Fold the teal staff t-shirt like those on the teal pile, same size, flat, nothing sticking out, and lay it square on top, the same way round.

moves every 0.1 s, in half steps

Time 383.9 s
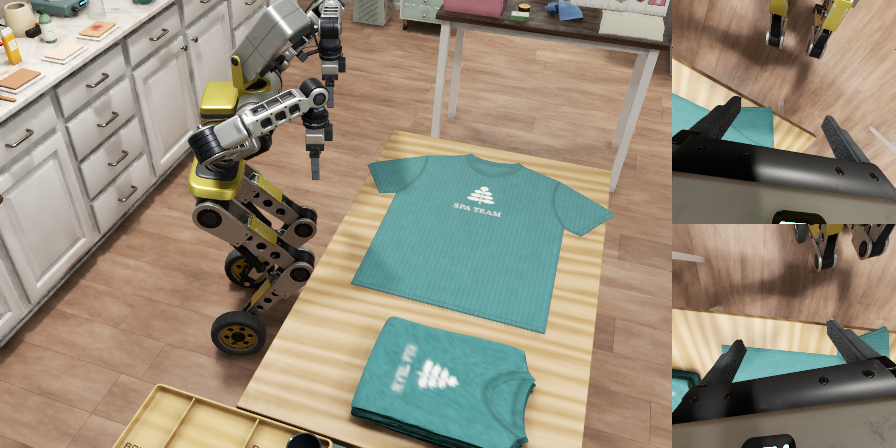C540 R485757619500600500502500600110e421722592 L494750698500600500502500600110e493709769

hold
B500500497
B500500489
B500500478
B500500467
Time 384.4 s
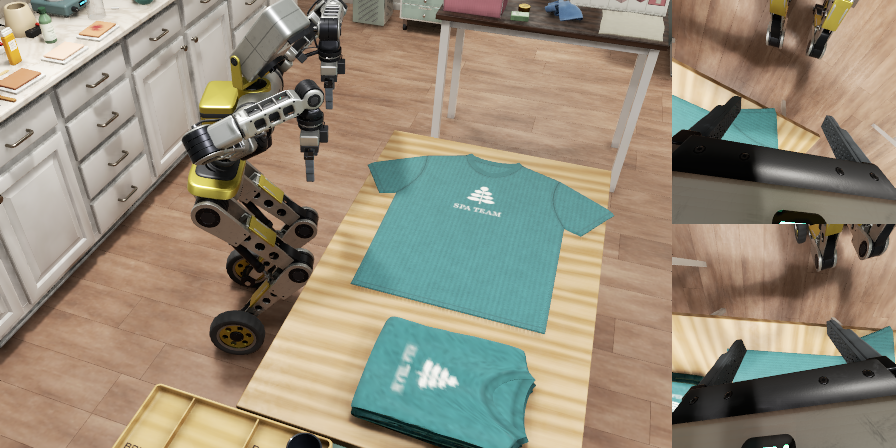C540 R481757616500600500506500600110e417722592 L494750695500600500506500600110e495709767

B500500457
R497500499 L499500498 B500500447
B500500439
B500500433
B500500428
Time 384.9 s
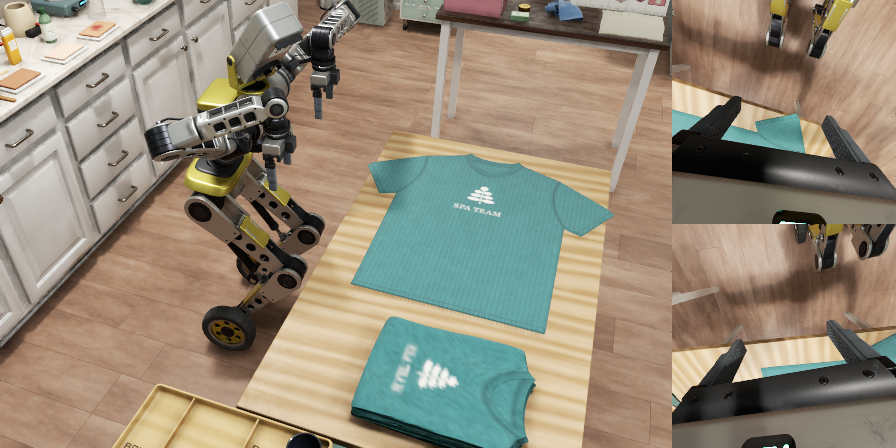C540 R459757606500600500528500596110e393722596 L489750681500600500528500596110e505709752

B500500424
B500500421
B500500421
B500500422
B500500425
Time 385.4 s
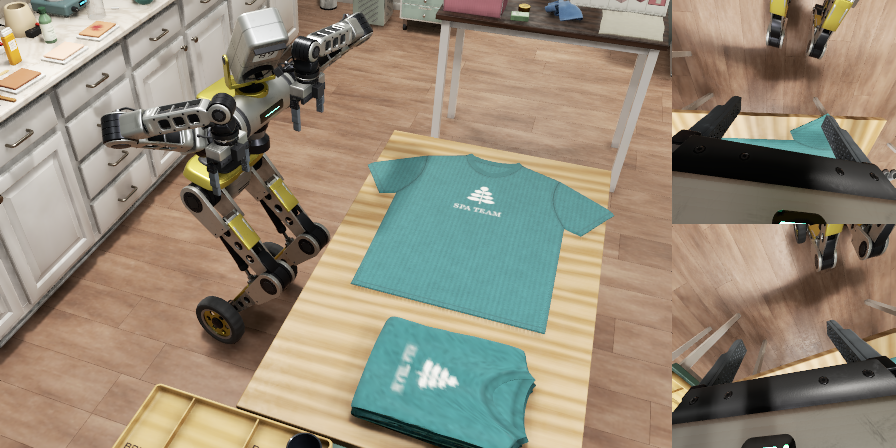C540 R427757601500600500555500584110e361722611 L477750663500600500555500584110e514709727

B500500429
B500500435
B500500442
B500500450
B500500460
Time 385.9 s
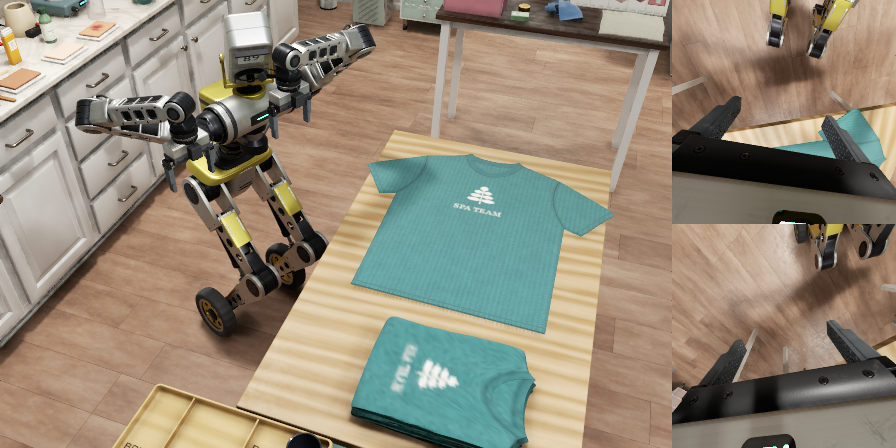C540 R403757603500600500572500569110e340722628 L466750653500600500572500570110e515709706

B500500470
R502500499 B500500481
B500500491
R502500499 L503500501 B506500498
B517500501
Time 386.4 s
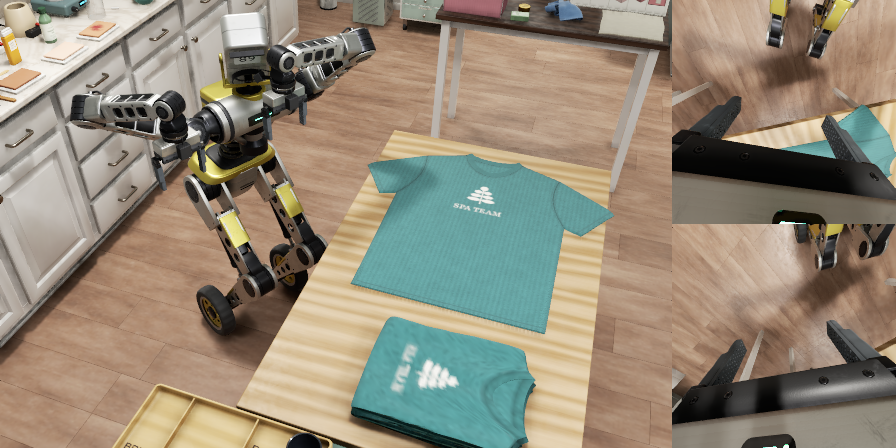C540 R399757603500600500575500566110e335722633 L464750650500600500575500566110e515709699

B531500501
B543500500
B552500499
B559500499
B562500500
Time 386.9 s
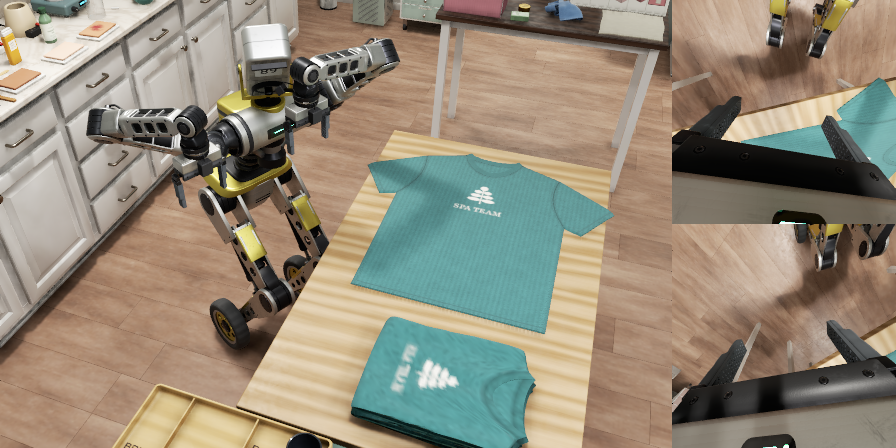C540 R416757583500600500575500566110e351722616 L482750630500600500575500566110e531709682

B563500500
B560500500
B555500500
B546500500
B536500500
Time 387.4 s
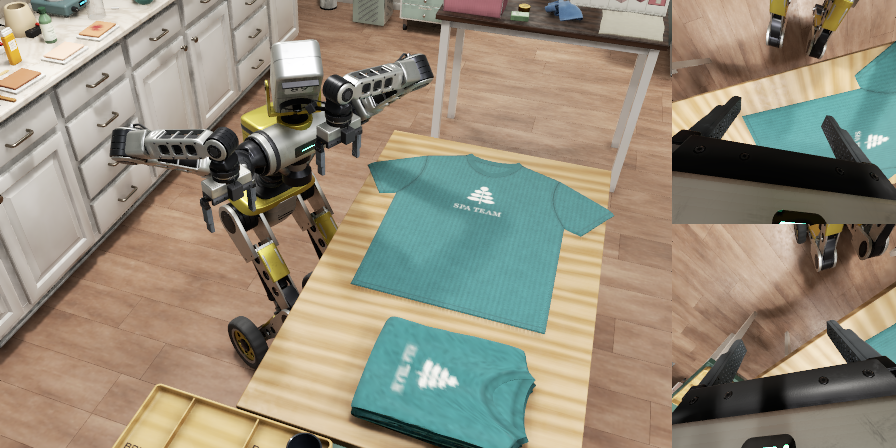C540 R436757561500600500575500566110e372722592 L501750608500600500575500566110e551709658

B524500500
B511500500
B502500506
B499500518
L500500500 B499500534
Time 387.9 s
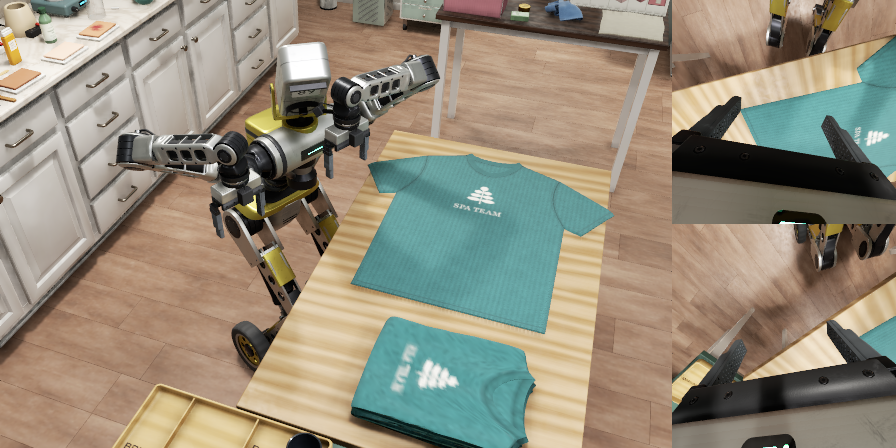C540 R442757557500600500573500569110e378722586 L506750606500600500573500569110e556709656

R504500499 B500500548
B501500559
L503500501 B501500566
B500500570
R501500502 B500500571
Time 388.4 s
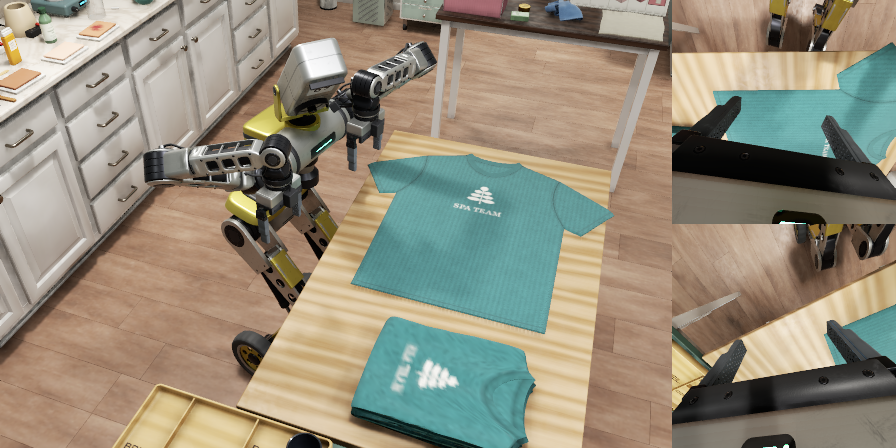C540 R468757554500600500555500584110e397722568 L519750617500600500554500584110e556709676

B500500568
B500500561
B500500551
B500500539
R499500498 L499500498 B500500524
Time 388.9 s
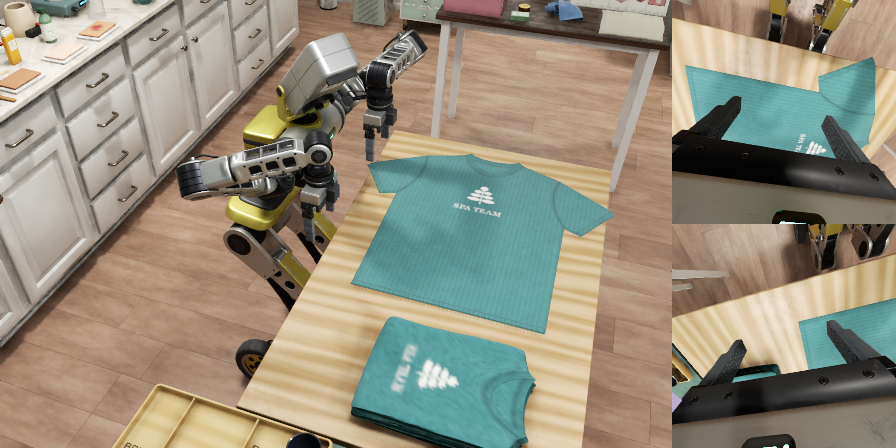C540 R490757557500600500537500593110e419722555 L527750629500600500537500593110e551709694

B500500509
R497500499 L497500499
hold
hold
hold
R500498500
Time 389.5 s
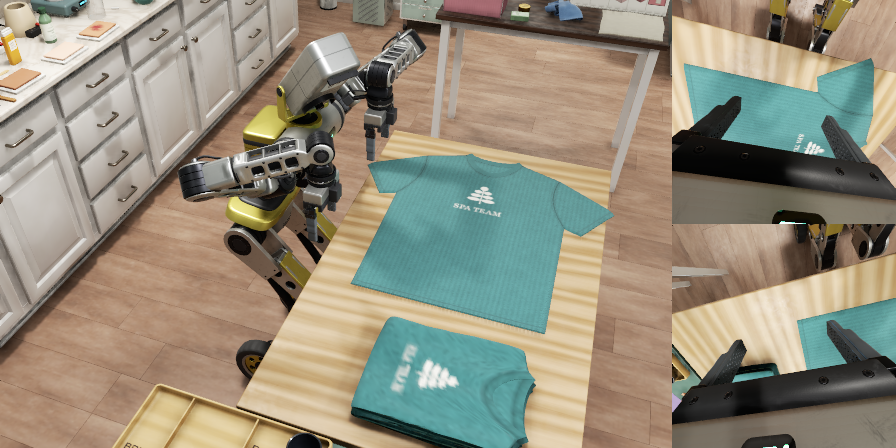C540 R490757557500600500537500593110e421722555 L527750629500600500537500593110e550709696

R500492500e500492500 L500492500e500492500
R500482500e500480500 L500480500e500480500
R500468500e500468500 L500468500e500468500
R500458500e500460500 L500458500e500460500
R500448500e501454502 L500448500e497456499
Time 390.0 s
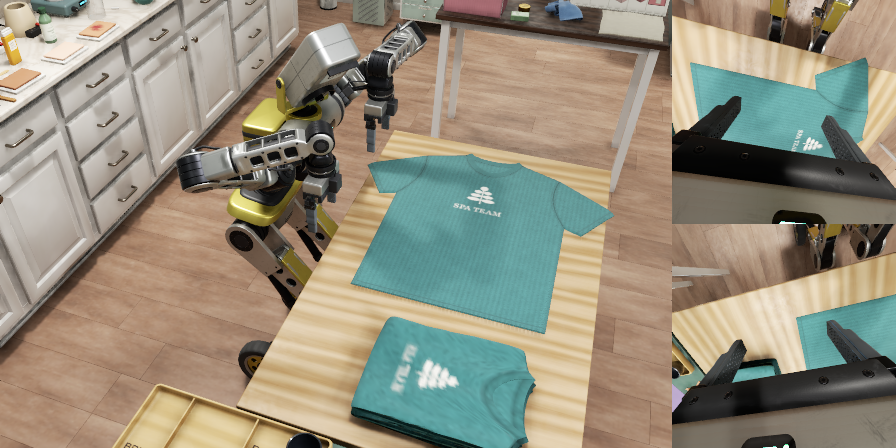C540 R490749557500600500537500593110e421716555 L527742629500600500537500593110e550702696

R500450500e501454502 L500450500e497456499
R500456500e501458502 L500456500e500458500
R500460500e500458500 L500460500e500460500
R500458500e500460500 L500460500e500460500
R500462500e500460500 L500462500e500460500
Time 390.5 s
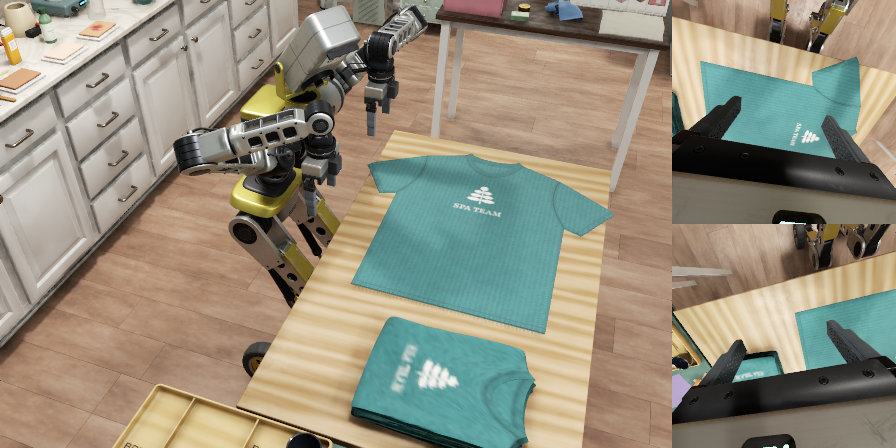C540 R490736557500600500537500593110e421704555 L527730629500600500537500593110e550691695

R500462500e500460500 L500462500e500460500
R500460500e500460500 L500460500e500460500
R500460500e500460500 L500460500e500460500
R500462500e499462498 L500462500e500460500
R500462500e499462498 L500462500e500460500
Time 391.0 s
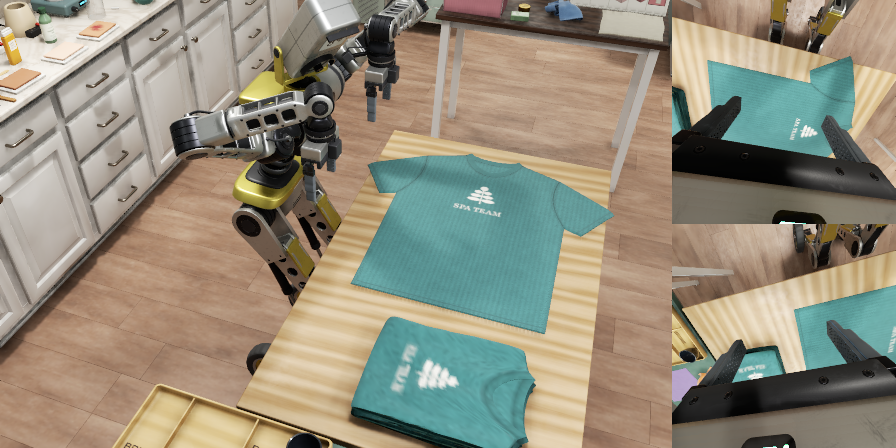C540 R490726557500600500537500593110e421693555 L527719629500600500537500593110e550680695

R500460500e500460500 L500460500e500460500
R500460500e500460500 L500460500e500460500
R500464500e499462498 L500464500e502462499
R500474500e497466497 L500474500e504464500
R500486500 L500486500e503478501
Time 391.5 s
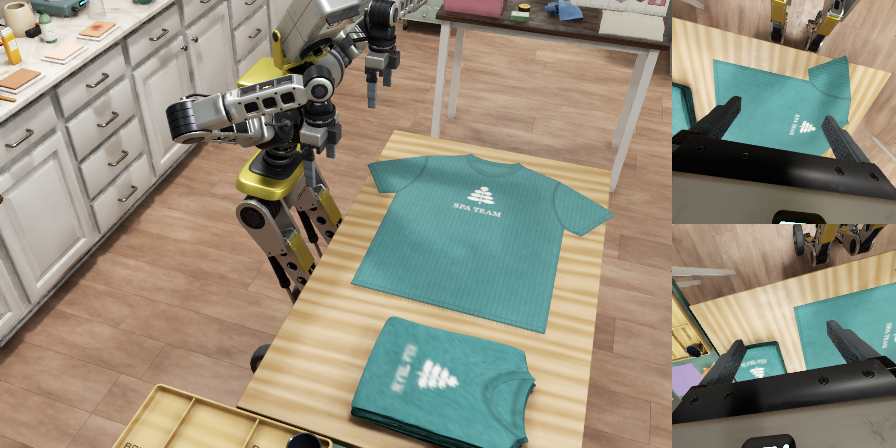C540 R490717557500600500537500593110e421683555 L527710629500600500537500593110e550670696

R500496500
hold
hold
hold
R502500499 L503502501500498500500
R513502491499506498500 L512510515500492500500
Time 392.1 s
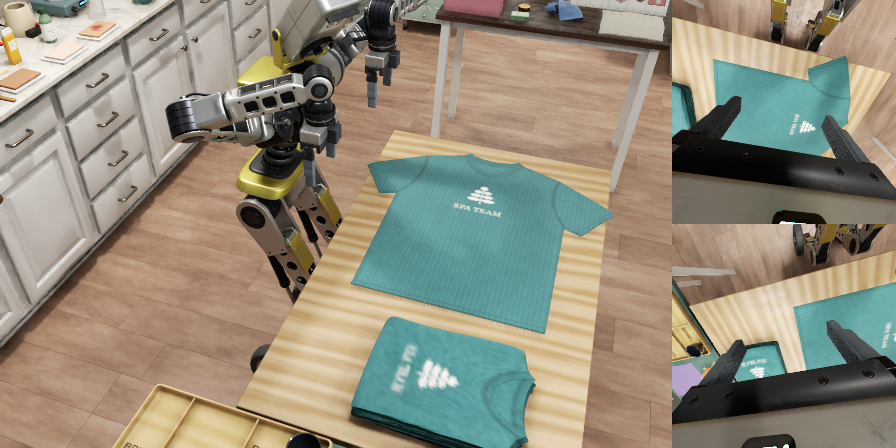C540 R490717557500600500537500593110e421682555 L527710629500600500536500593110e550669696

R526504479497514497500 L524522529500484500500
R542508469495520493500 L539534545500474500500
R551510461495526491500 L549542556500466500500
R554510458495528491500 L553546559500464500500
R554510458493528492500 L552546562500464500500e515520573
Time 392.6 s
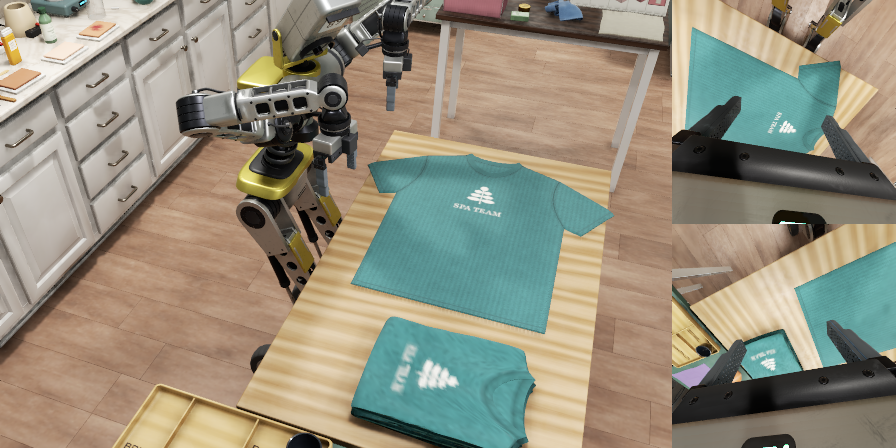C540 R501719548505600496554501584110e428678554 L537719641500600500512500599110e557673710

R554510458493528492500 L551544560500464500500e511520573
R554510458495528491500 L550544562500464500500e509524569
R556512455495528491500 L552546562500466500500e507528568
R556512455494528490500 L551546560500466500500
R554510458492528490500 L551546560502464499500
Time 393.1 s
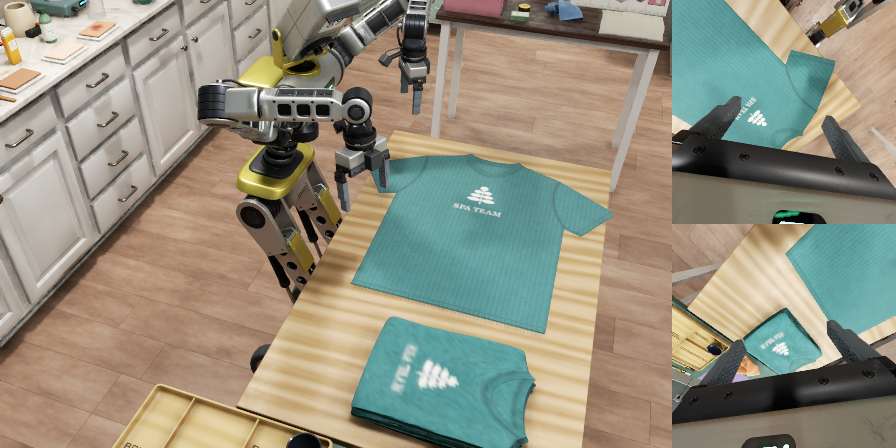C540 R516722537510599489574500567110e439672553 L551732658500600499479501598110e559681730

R553510458493528492500 L552546562502464499500
R554510458495528491500 L552546562500464500500
R554510456495528491500 L551546560500464500500
R554510456493526492500e550502491 L551546560502464499500e487532554
R554510456492526490500e550508490 L551546560502464499500e485530551
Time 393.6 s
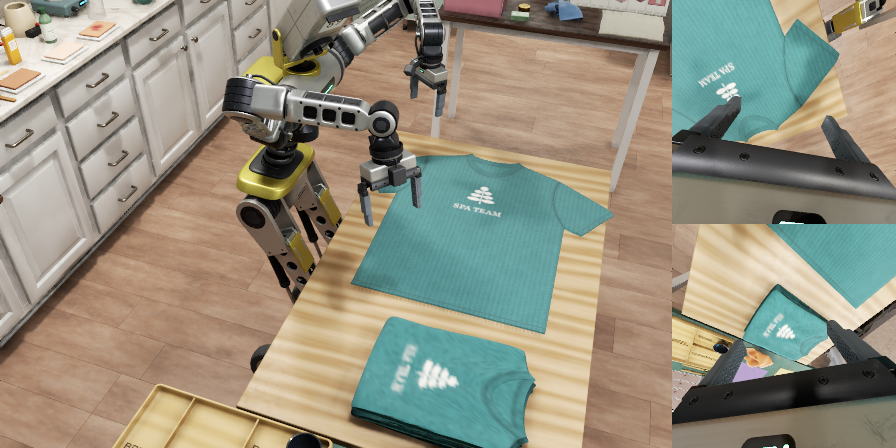C540 R531725525513597480589498545110e454669553 L565745674500600500447500585110e557691746

R554512456494528490500e551512487 L551544560500464500500e484534549
R553510458495528491500e554514490 L552546562500464500500e484536547
R553510458495528491500e553520488 L552546562500466500500
R554510456493528492500e555526487 L551546560500466500500
R554510456493528492500e557526491 L551546560502464499500
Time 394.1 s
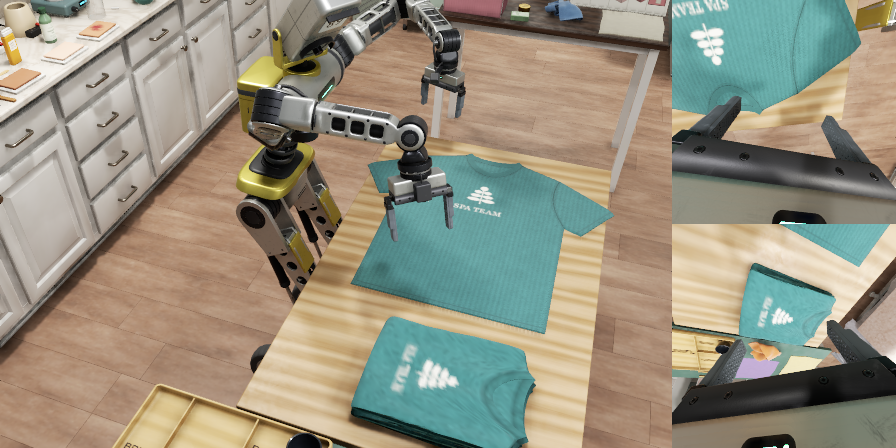C540 R545728513514595471598492521110e469674549 L579757691500600499422500563110e553700758

R551510459495526491500e555526494 L550544558502466499500
R539508468495520491500e545524494 L539536547500472500500
R527506477496514495500 L527524532499480498500
R512502487497508497500 L513512517
R505500496
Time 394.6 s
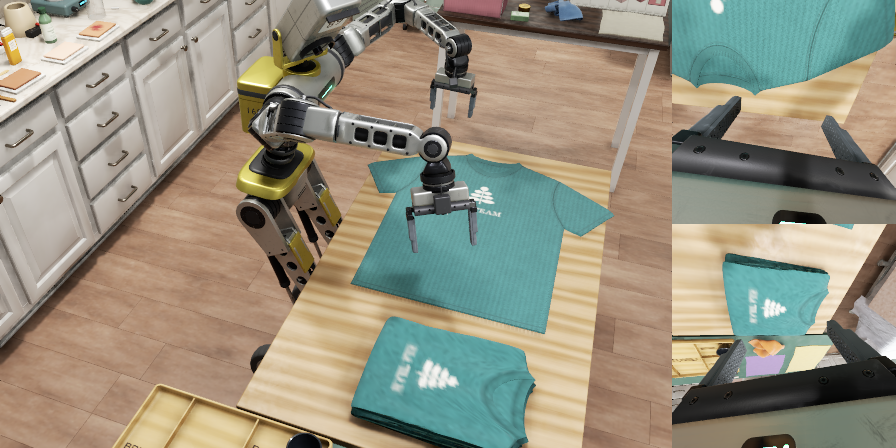C540 R555730506513593465599488504110e479679549 L588766702500600500410500544110e550706763

hold
hold
hold
hold
L501498497
hold
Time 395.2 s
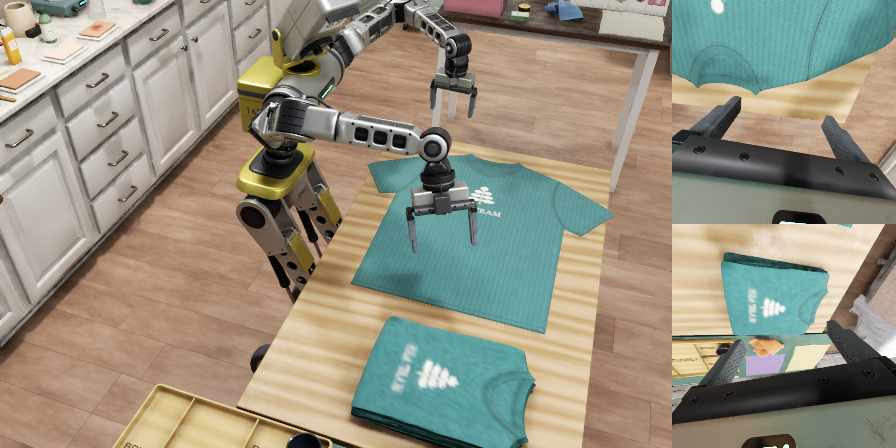C540 R555730506513593465599487504110e479679549 L588766701500600500410501544110e550705763

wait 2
R498500501
R495498498
R489494494501502497500
R480490488503506497500
R472486483503508497500
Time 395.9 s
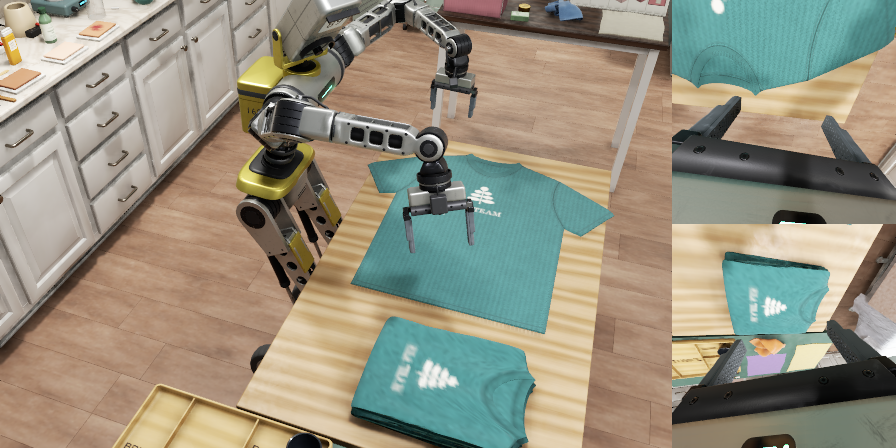C540 R552729504514593465599486502110e477679548 L588766701500600500410500544110e550705763

R465484481502510495500e469492497
R457484478504512494500e463490497
R450482476505512492500e455494494
R444484477509514490500e448496494
R438488479511516489500e444500494
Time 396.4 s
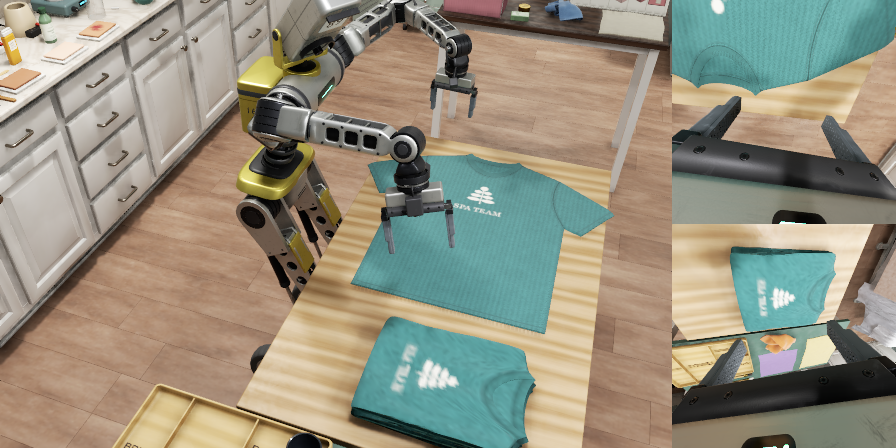C540 R540725498517593468597479490110e466677547 L588766701500600500410500544110e550705763

R435492482513516489500e440504493
R434498485515516488500e436508495
R433506487517516487500e435514493
R435516493518516487500e433524492
R437526498520516486500e435528493
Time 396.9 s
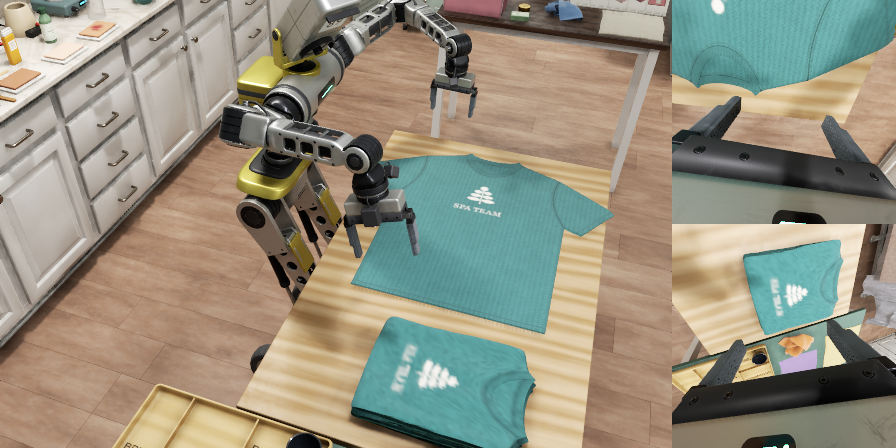C540 R523725495525595479591470472110e448681545 L588766701500600500410500544110e550705763

R441536503523516487500e437538492
R445548508524518489500e443546490
R450564510525518493500e449552490
R457576517525516497500e459558488
R465588526524516501500e467564487
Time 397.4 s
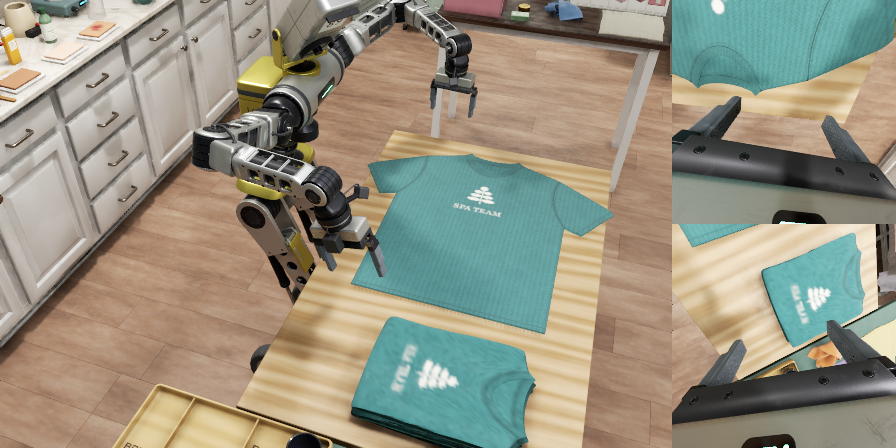C540 R508740497531595495582470452110e433694542 L588765701500600500410501544110e550705763

R475596535524514506500e476566488
R487600544523510510500e487566488
R501598553521508511500e501568485
R515590561520504512500e509566486
R527580569516498513500e521562483
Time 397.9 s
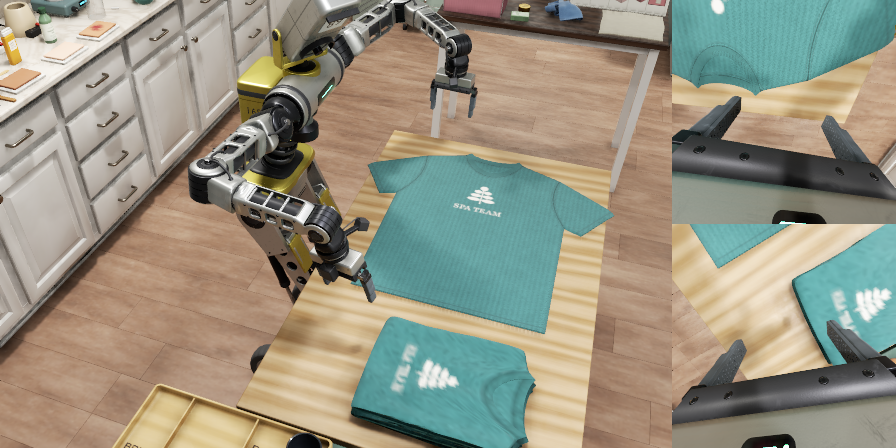C540 R507766510524596512579488440110e431712539 L588766701500600500410500544110e550706763

R534572573511496513500e532558483
R543560573509492512500e537554484
R546548575504490511500e543544488 Le499496498
R547536572500488511500e547534488
R548528574497486510500e551526489
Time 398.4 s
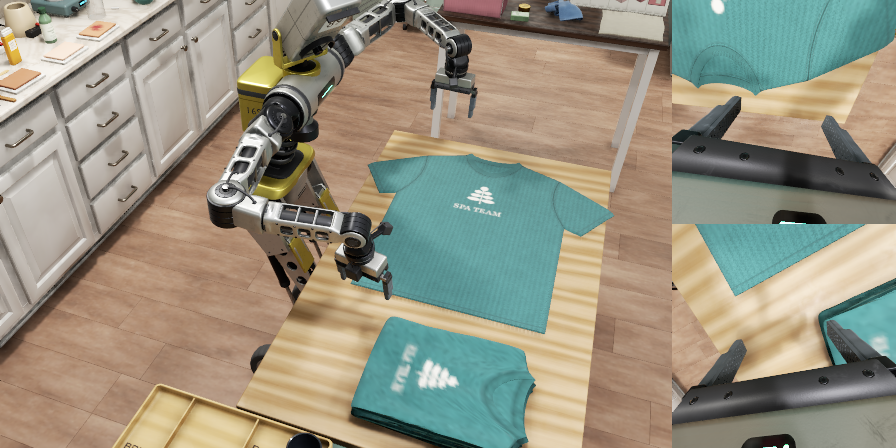C540 R517781529512597520584501446110e441725535 L588766701500600500410501544110e550705763

R546520568495486508500e550516491
R539514558492488507500e551510493
R535508551490488506500e547502495
R532504544489488504500e548500497
R528500539489488504500e544498498
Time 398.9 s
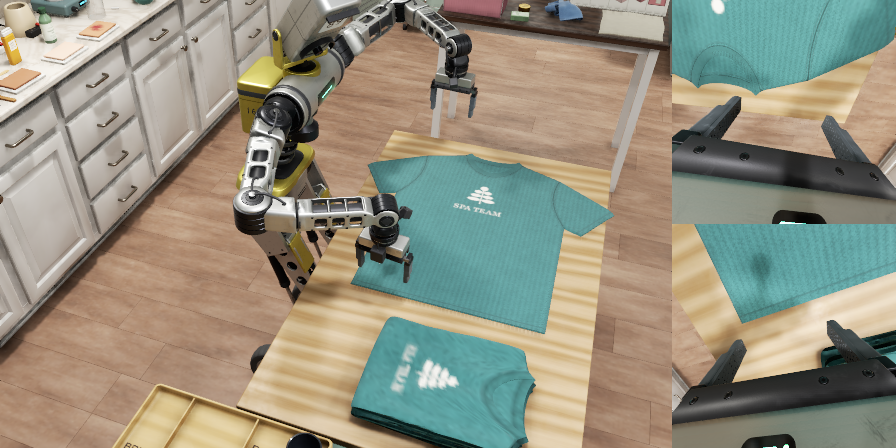C540 R528784545503599513590503456110e454727533 L588766701500600500410501544110e550705763

R523498532488490502500e540494499
R519496527488492502500e530492499
R514496520490492502500e530492501
R513496517492494501500e522492500
R511498511494496500500e520494501
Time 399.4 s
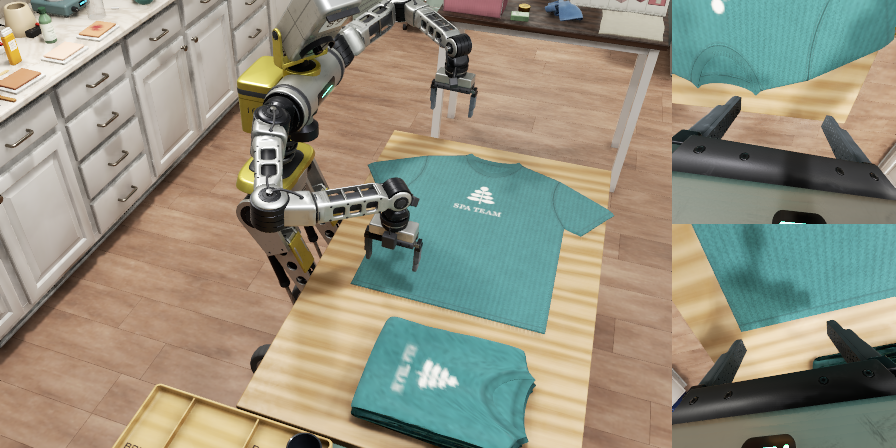C540 R533783552500600502593501463110e463725533 L588766701500600500410501544110e550705763

R507498508496498500500e511496500
hold
R501500502498498501500
hold
R500500500500500500500
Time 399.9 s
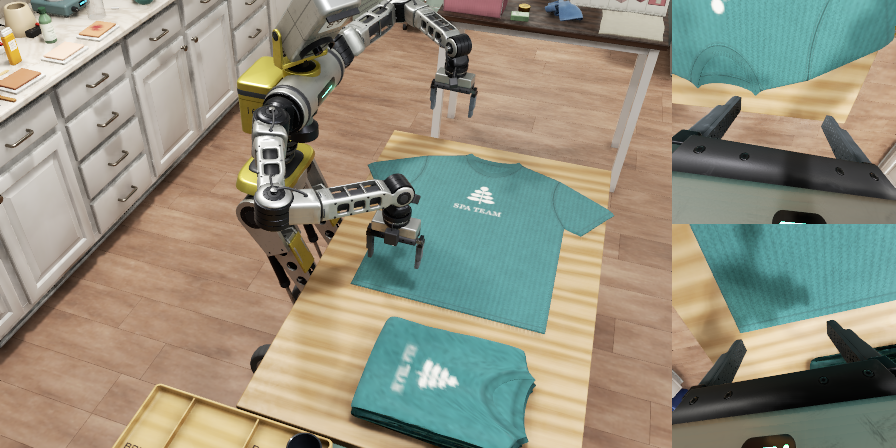C540 R534783553500600500593500465110e465725533 L588766701500600500410500544110e550705763

hold
R500500500500500500460 L500504500500498500460
R500502500500500500460 L500524496500498500460
R497508499500500500460 L503546490501496502460
R497518499500500500475 L503568486500494500464
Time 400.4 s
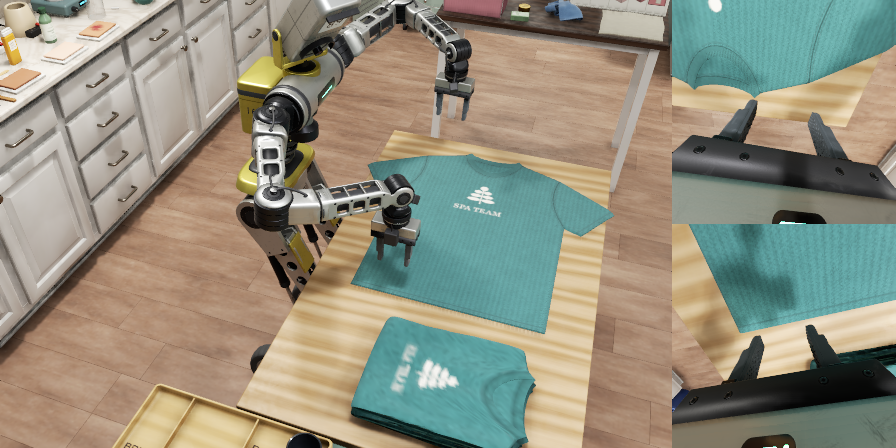C540 R534784553500600500593500464056e464725533 L588771700500600500410500543070e551706762

R499528498 L502584484500492500500
R499540498 L501590487500492500500
R499550498 L503590490500494500500
R500558500 L500590496499496498500
R501562502 L501586497499496498500
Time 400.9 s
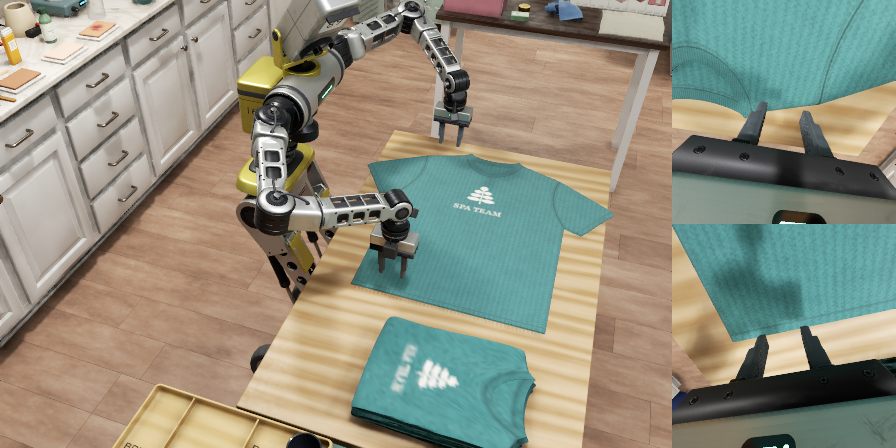C540 R533795552500600500593500464044e465728534 L589794697500600500407500537045e557713756

R500558500 L500566500
R499548498 L500546500
R500534500 L500530500
R500522500 L500520500
R500514500 L500514500
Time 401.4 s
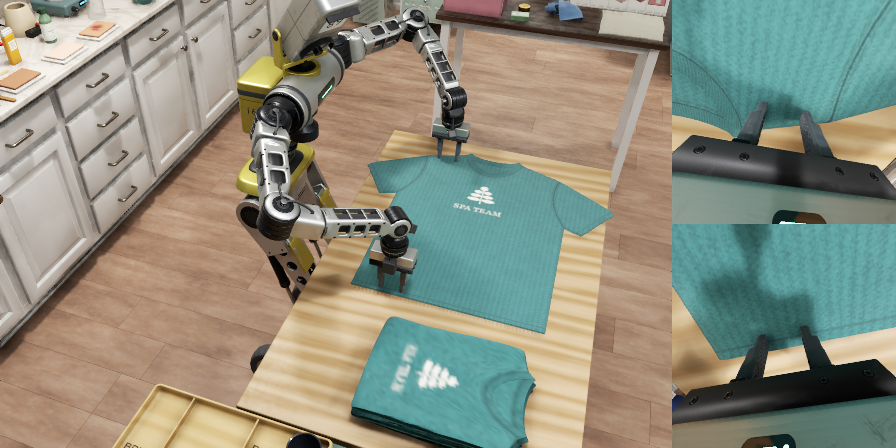C540 R534807552500600500593500464044e466732535 L589807697500600500407500536045e559717753

R498508501 L500510500
R498506501
hold
hold
R498506501500500500497 L500504500500500500497
hold
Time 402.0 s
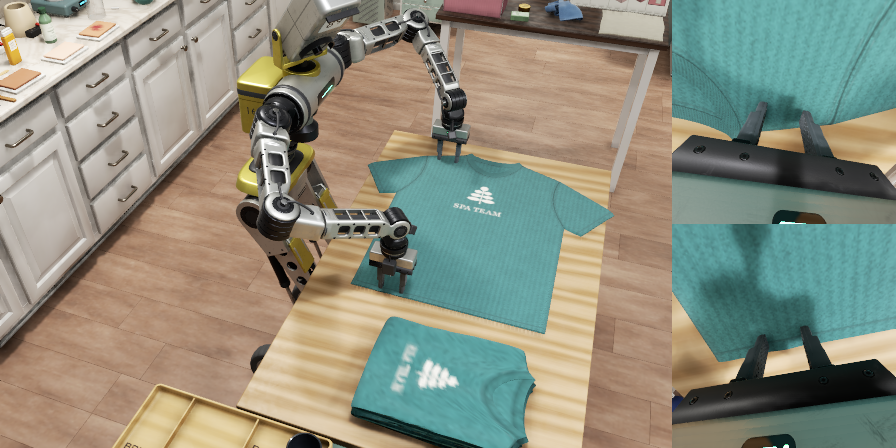C540 R533808552500600500593499464042e466733535 L589808697501600500407501536042e560718753

R498506501501500502497 L498502501501500502497
hold
R500506500500500500497 L500504500500500500497
hold
R498506501500500500497 L498502501500500500497
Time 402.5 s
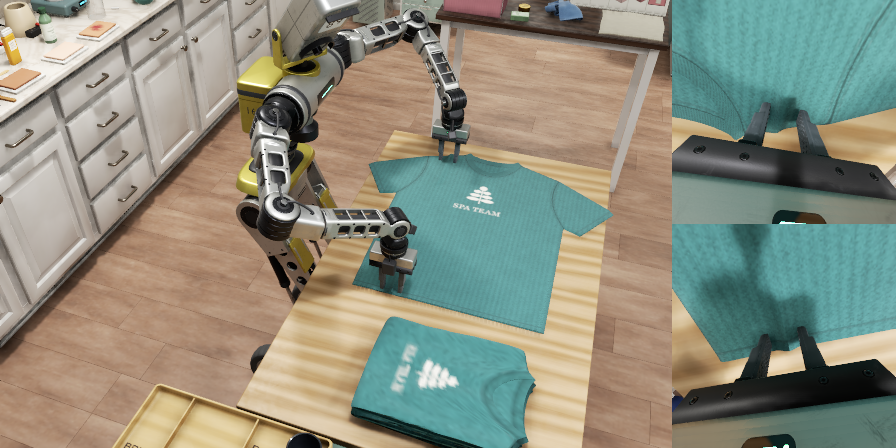C540 R534808552500600499593499464037e467733535 L589808697501600500407501536037e560718753

hold
R498506501501500502497 L500504500501500502497
hold
R500506500500500500497 L501502502500500500497
hold
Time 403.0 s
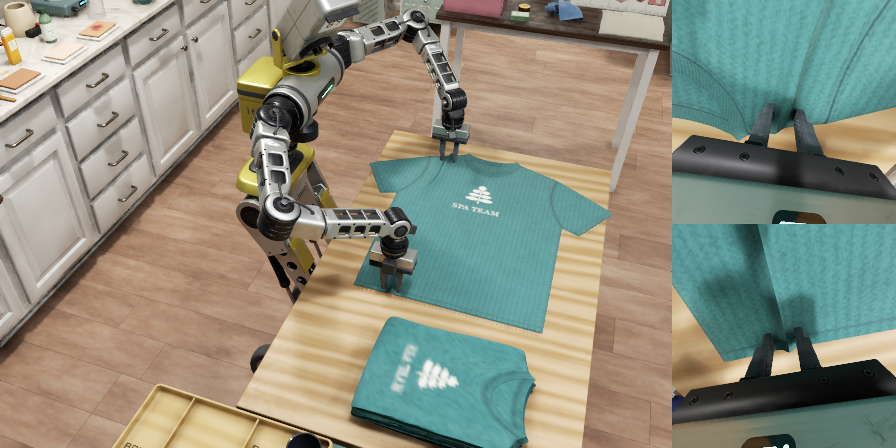C540 R534808552500600499593500464029e467733535 L589808697500600499407500536029e560718753

R497506499502500499497 L498504501502500499497
hold
R497506499501500502497 L498502501501500502497
hold
R500506500501500502497 L501504502501500502497
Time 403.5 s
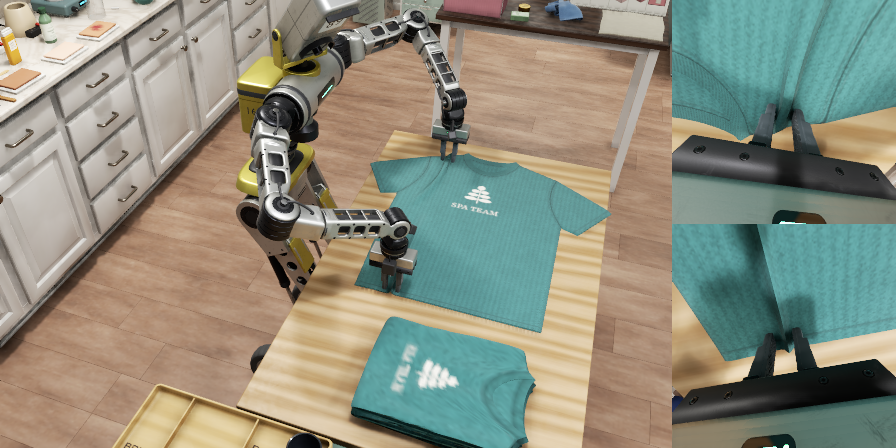C540 R534808552500600500594500465024e466733535 L589808697500600500407500536023e560718753

hold
R498506501500502500497 L500502500500500500497
hold
R497506499500500500497 L498504501500500500497
hold
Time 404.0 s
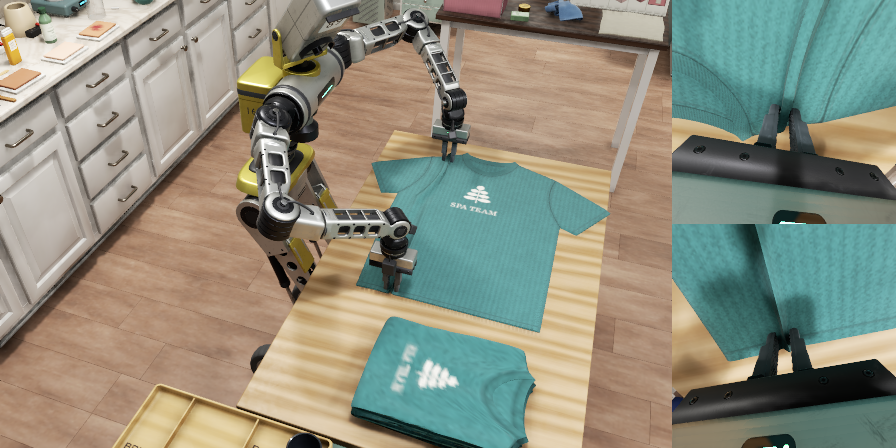C540 R534808552501600500593499464017e466733535 L589808697500600499407501536015e560718753

R497506499501500502497 L499502503503500501497
hold
R498506501500500500497 L500504500500500500497
hold
R497506499501500502497 L498502501500500500497
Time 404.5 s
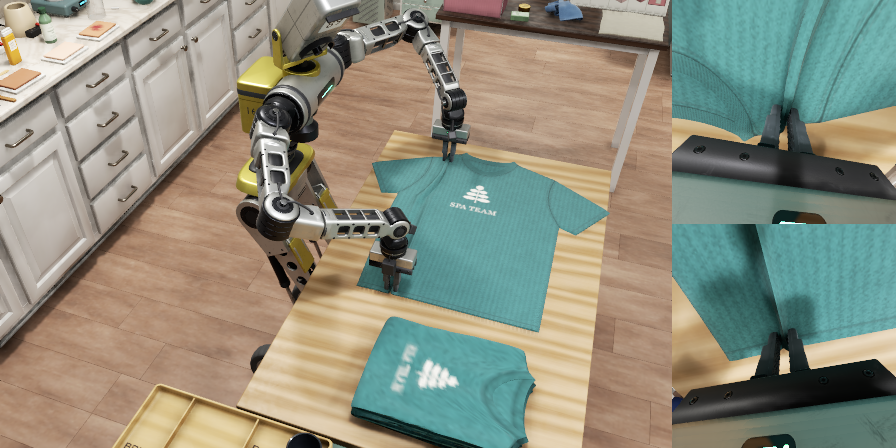C540 R534808552501600500593499464012e466733535 L589808697501600500407501536011e560718753

hold
R500506500500500500497 L499504503501500502497
hold
R497506499501500502497
hold
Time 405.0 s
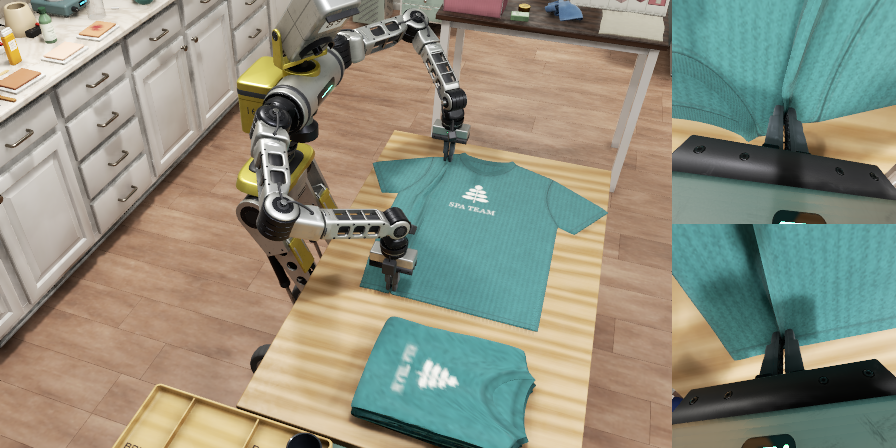C540 R534808552501600500593500464005e466733535 L589808697500600499407500536004e560718753

hold
L501504502502500499507
hold
R498506501500500500507
hold
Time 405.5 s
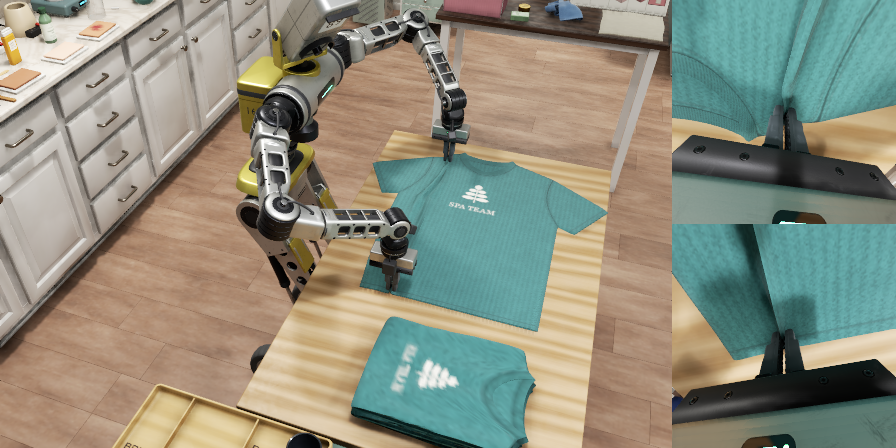C540 R534808552501600500594499465005e466733535 L589808697501600500407501536004e560718753

hold
hold
R496494500501502502490 L499492503501500502490
R496480500 L499478503
R497462499500500500500 L498462501
R496452500 L497452503
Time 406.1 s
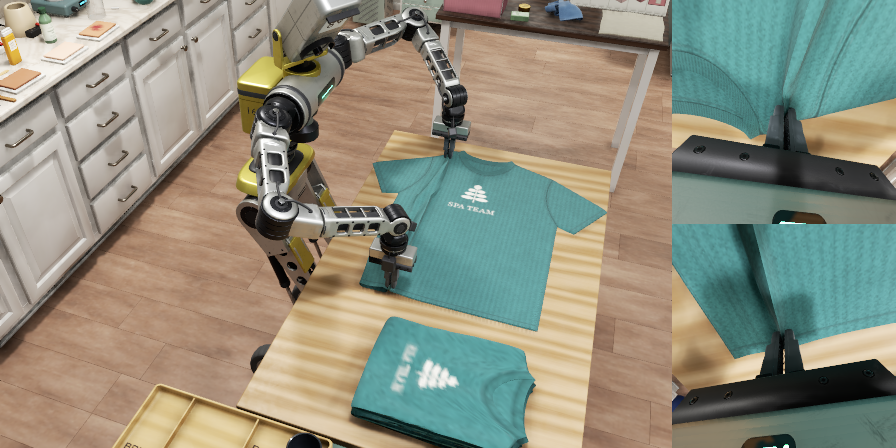C540 R533803552500600500593500464004e465731534 L588803697500600500407500536004e558716755

R496448500 L499448503
R496448501 L499448503
R498448501 L496448501
R496450500e495478498 L499450503
R497460499 L501460502
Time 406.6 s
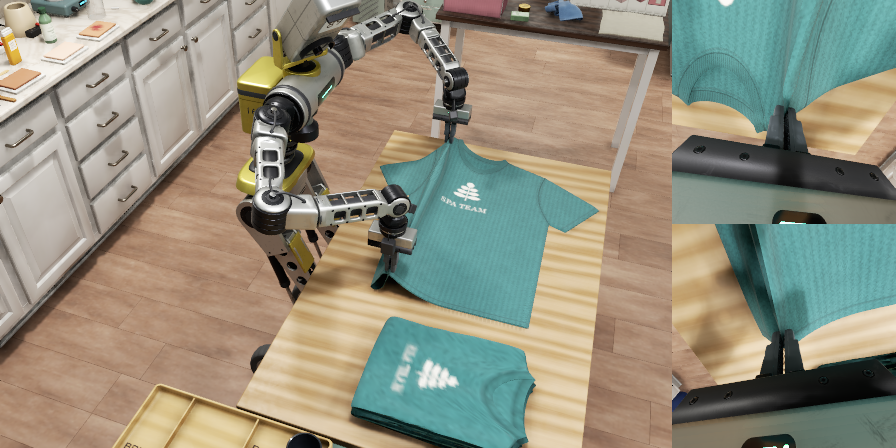C540 R532789552500600500593500464004e463726533 L588789698500600500407500536003e555712759

R497474499 L499474503
R499488498 L498488501
R500496500 L500496500
hold
hold
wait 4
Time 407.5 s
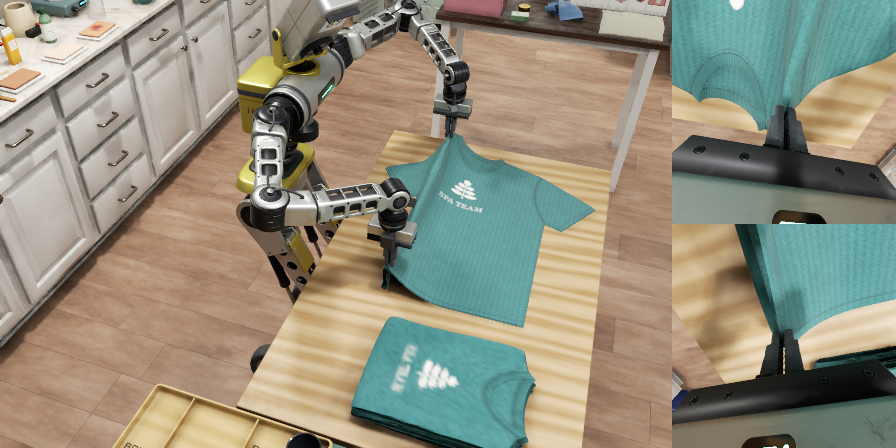C540 R532786552500600500593500464004e462725533 L588786698500600500407500536003e555711759

hold
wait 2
R500482500499500498500 L501484502499500498500
R499464498499500496500 L501466502499500496500
R497446499496500495500 L499446503498500494500
R496434500495500493500 L494434502497500493500
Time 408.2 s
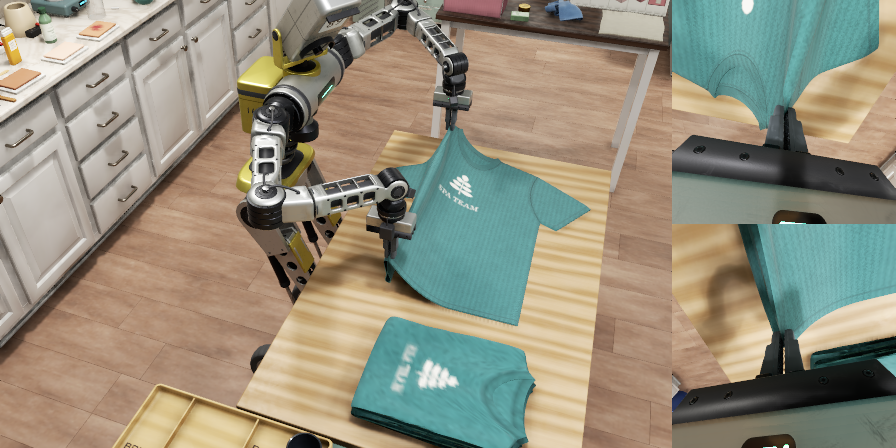C540 R532777552503600499593497464004e461723533 L588777698503600498407504536003e552710761

R494430500497500493500 L494430502497498493500
R491432504497500493500 L491432505499498492500
R490434502497500493500 L491434505499500492500
R491434504497500493500 L490434506497500493500
R487436505496500491500 L487436505496500491500
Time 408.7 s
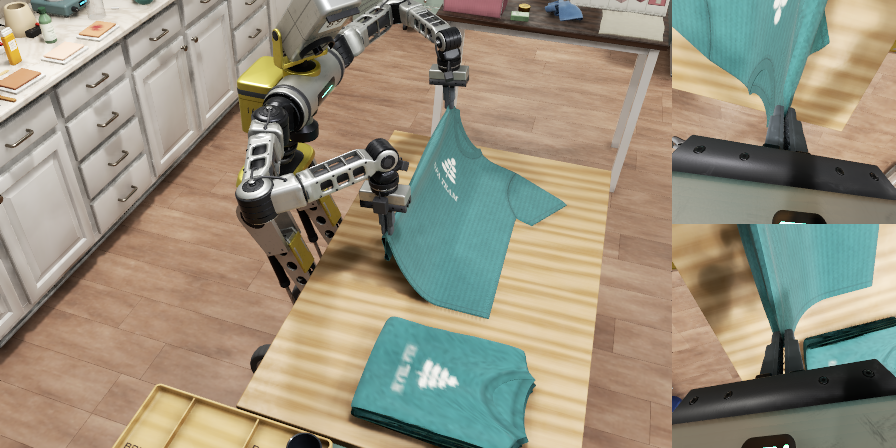C540 R529759553511599496593488465004e457719533 L585759699511599496407512535003e547708766

R485436506496500489500 L485438506496500489500
R479438508495500487500 L479438508496500489500
R475438507495500487500 L476438511495500487500e473494519
R469440510493500488500 L472440511495500487500
R466442513495500487500 L466442513495500487500
